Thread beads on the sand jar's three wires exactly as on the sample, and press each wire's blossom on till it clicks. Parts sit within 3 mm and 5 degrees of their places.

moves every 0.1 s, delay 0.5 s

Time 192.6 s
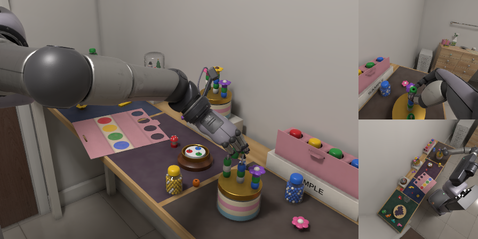C528 R532611427554579530548500412005t513527604i513553605m506537555r492535549e456551378

R499510501
R500506501t501505499i501495499
R499503500t500502500i500498500
R499502500t500499500i500501500
Rt500498500i500502500
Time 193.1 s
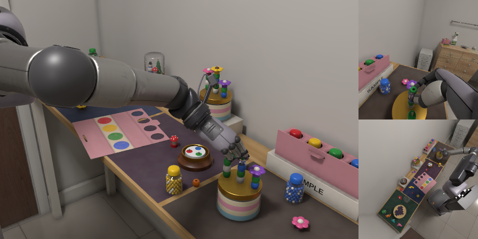C528 R532616427554579530548500412005t513527604i513553605m506537555r492535549e457551379

Rt500497500i500503500
R499498500t500497500i500503500
R497496500t500496500i500501500m500500502r500500502
R494492499m500500504r500499504
R491488497m500500505r500499505
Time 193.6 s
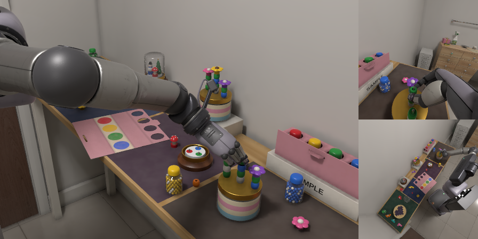C528 R532618427554579530548500412007t512526605i513555606m506537555r492535549e458552380

R489485496m500500504r500499504
R488483495m500499503r500500503
R489485496m500500502
R492488497
hold
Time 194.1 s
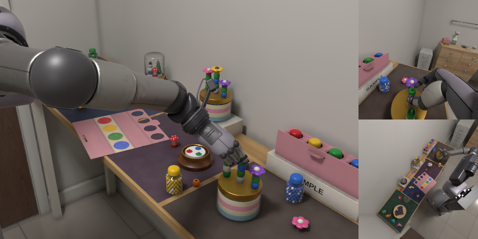C528 R531616427554579530548500412012t512522605i513557606m506537558r492534551e457552379

Rm499500501
hold
hold
R504499496500499500500
R510500491500497500500
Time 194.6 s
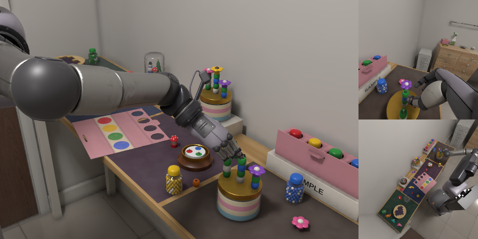C528 R527611425554579530548500412013t512521605i513557606m506536562r492534555e452554374

R519501483500493499500
R527501476501489498500t501497500i500503500
R535501469502485497500t501489500i500512500
R541503464503481496500t500489500
R543506462503479496500
R543512463503478495500
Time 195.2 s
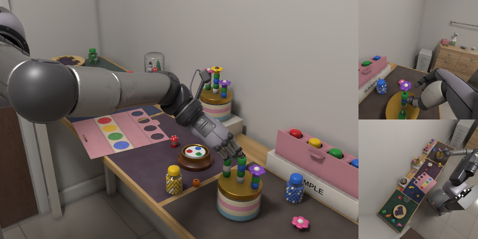C528 R528611424554579530549500413013t512521605i513557606m505536562r492534555e451555373

R539523466503477495500
R535533469504477495500
R531541473504478496500
R527546478504479496500
R523546487504481497500e545514539
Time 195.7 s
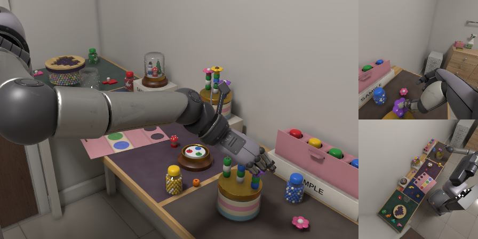C528 R542612413549576543565501424028t513511605i513568606m505536562r492534555e446561369

R519542497503484498500e539523538
R514534506502489498500e531524532
R509526511e521523524
R505518511e512518514
R503512508
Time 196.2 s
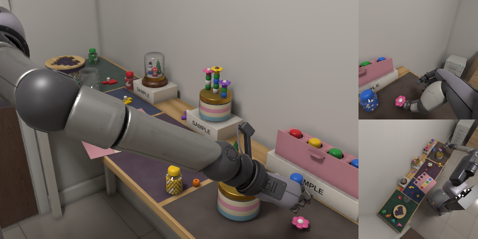C528 R555624401538571559584500446030t512510605i513569606m505536562r492534555e455558375

R501507505
hold
R500500502500500500500
hold
hold
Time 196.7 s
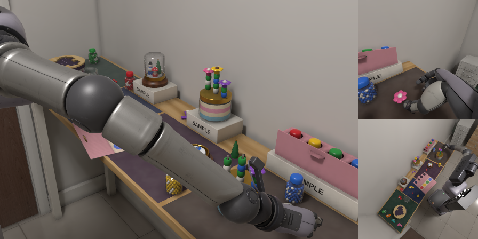C528 R561639403529569566592500460030t512510605i513569606m505536562r492534555e466567388

hold
hold
hold
hold
hold
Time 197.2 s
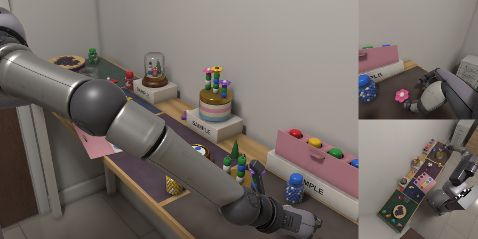C528 R562640404530569567591500460030t512510605i513569606m505536562r492534555e467568388

R499498501
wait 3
R501503506
R504507511
R506513517
R507516519
R507517518
R506514516
R504510512
R502506507t500505500i500497500
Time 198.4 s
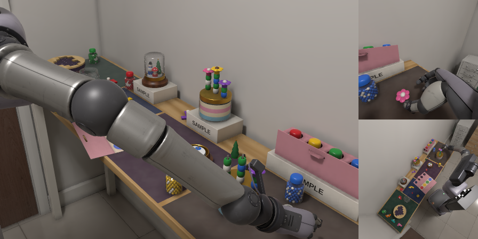C528 R562641405530569567591500460030t512510605i513569606m505536562r492534555e467569389

R500504504t500506500i500496500
R500502502i500495500
Rt500505500i500495500
R499500501t500504500i500494500
Rt500504500i500494500
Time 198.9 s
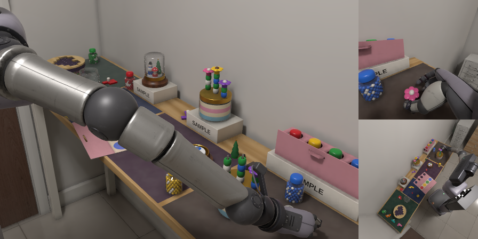C528 R565647411529569567591500460030t512510605i513569606m505536562r492534555e470574395

Rt500504499i500495499
Rt501511498i501489498m501500498r500500498
Rt501517496i502484496m501500497
Rt501518496i502483496r500500497
Rt501519495i502482495m500500497
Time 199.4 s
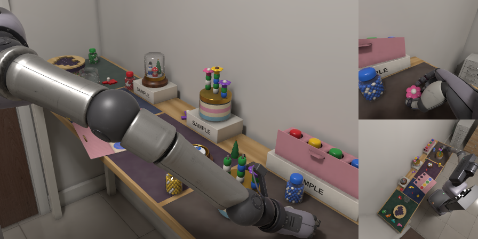C528 R565648412530569567591500460021t513516605i513563606m505536562r492534555e470576396

R499498501m500500497r500500498
R498492500r500500498
R497484498m500500497r500500498
R493472498500503500500
R489463500500506500500t501514497i501487497m500500497r500500498
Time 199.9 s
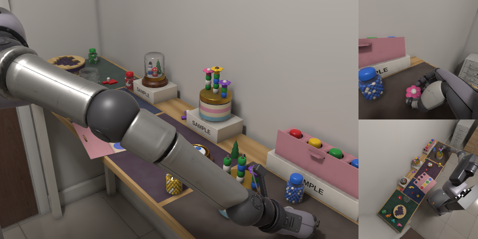C528 R565648412530569567591500460018t513518604i513561605m506536559r492534552e470576396

R486461505501508500500
R485461507501508501500m500501498r500501498
R486461507500508500500t502515496
R487460505499508500500t502517495i502487496
R484453507499512499500r500501499
R479443509500517499500
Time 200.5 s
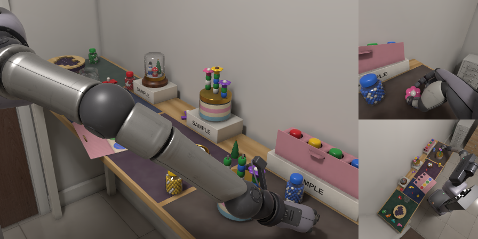C528 R564642411531569566590500457014t512520604i513557605m506536555r492534550e468570390

R470437514500522499500i502486496
R462435517500525498500
R452446522500526499500
R442461527500526499500
R435478530500524499500
